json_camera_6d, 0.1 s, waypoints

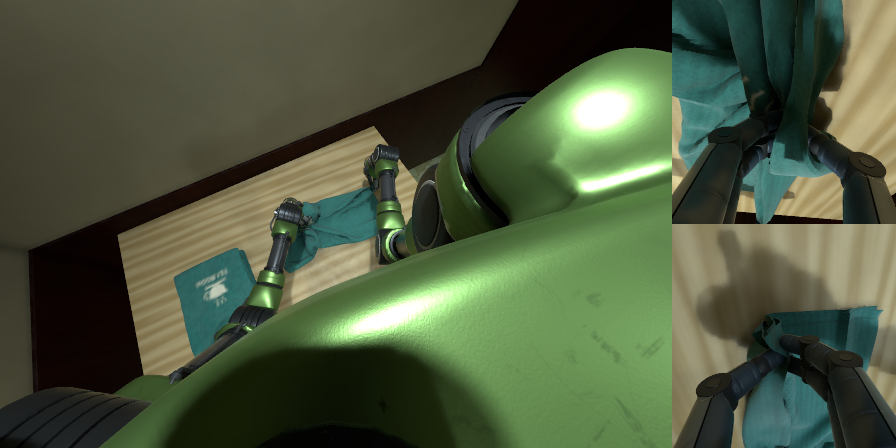R 167 -170 1014, 11 54 84, 46 72 -52, 0, tips 0 -8 144, 12 4 146, -12 5 146. L -138 -30 972, 24 23 94, -50 -80 32, 5, tips 0 18 144, 12 -5 147, -12 -4 146. Base. Camera 975, 0 -36 -93
{"right": {"position": [0.167, -0.170, 1.014], "rotation": [0.883, -0.439, 0.167, 0.457, 0.721, -0.521], "gripper": 0.000, "thumb": [0.000, -0.008, 0.144], "index": [0.012, 0.004, 0.146], "middle": [-0.012, 0.005, 0.146]}, "left": {"position": [-0.138, -0.030, 0.972], "rotation": [-0.830, 0.553, 0.074, -0.504, -0.801, 0.323], "gripper": 0.005, "thumb": [0.000, 0.018, 0.144], "index": [0.012, -0.005, 0.147], "middle": [-0.012, -0.004, 0.146]}, "base": [0.000, 0.000, 0.000]}

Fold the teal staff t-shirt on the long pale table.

{"right": {"position": [0.167, -0.169, 1.014], "rotation": [0.883, -0.438, 0.170, 0.457, 0.718, -0.525], "gripper": 0.000, "thumb": [0.000, 0.018, 0.127], "index": [0.012, -0.017, 0.134], "middle": [-0.012, -0.016, 0.134]}, "left": {"position": [-0.134, -0.035, 0.970], "rotation": [-0.832, 0.550, 0.079, -0.501, -0.804, 0.319], "gripper": 0.000, "thumb": [0.000, -0.009, 0.130], "index": [0.012, 0.019, 0.134], "middle": [-0.012, 0.018, 0.134]}, "base": [-0.001, -0.001, 0.000]}
